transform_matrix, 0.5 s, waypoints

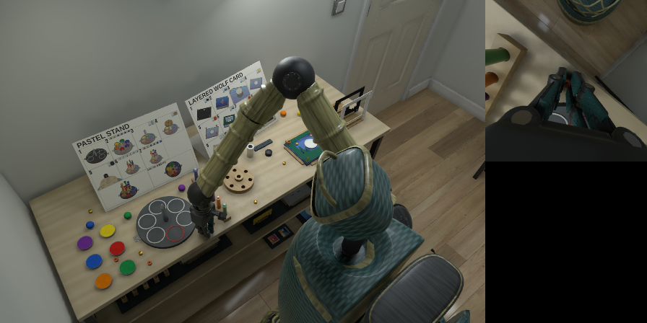R 517 148 21, -1 0 -100, -34 94 0, 12. Base. Camera -134 490 1257, 51 -41 -76, -62 -79 0
matrix: -0.942 -0.335 -0.007 0.517 -0.335 0.942 -0.001 0.148 0.007 0.001 -1.000 0.021; gripper: 0.012
base: 0.000 0.000 0.000

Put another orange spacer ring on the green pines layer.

matrix: -0.946 -0.324 -0.004 0.517 -0.324 0.946 0.000 0.147 0.004 0.002 -1.000 0.039; gripper: 0.009
